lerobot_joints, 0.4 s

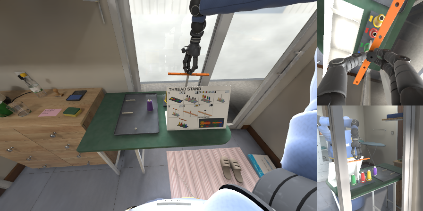R joints 132 40 -130 91 -79 31 126, 813 -380 304, 0 0 -100, 99 12 0, 18, tips 0 -20 176, 15 19 177, -15 21 178. Torso joints 616. Base. Camera 138 -23 637, 72 -14 -68, -19 -98 0
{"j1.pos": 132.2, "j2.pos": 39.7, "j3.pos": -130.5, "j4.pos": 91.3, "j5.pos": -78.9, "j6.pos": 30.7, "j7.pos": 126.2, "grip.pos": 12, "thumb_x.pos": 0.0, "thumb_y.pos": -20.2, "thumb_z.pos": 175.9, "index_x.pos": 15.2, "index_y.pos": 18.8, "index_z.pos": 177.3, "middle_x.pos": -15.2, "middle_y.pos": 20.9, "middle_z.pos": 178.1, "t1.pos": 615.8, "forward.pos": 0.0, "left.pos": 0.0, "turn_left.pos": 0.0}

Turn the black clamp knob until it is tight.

{"j1.pos": 131.9, "j2.pos": 39.9, "j3.pos": -129.8, "j4.pos": 91.0, "j5.pos": -79.5, "j6.pos": 30.5, "j7.pos": 132.5, "grip.pos": 1, "thumb_x.pos": 0.0, "thumb_y.pos": 3.8, "thumb_z.pos": 164.9, "index_x.pos": 15.2, "index_y.pos": 1.8, "index_z.pos": 170.8, "middle_x.pos": -15.2, "middle_y.pos": -1.5, "middle_z.pos": 169.7, "t1.pos": 616.4, "forward.pos": 0.0, "left.pos": 0.0, "turn_left.pos": 0.0}
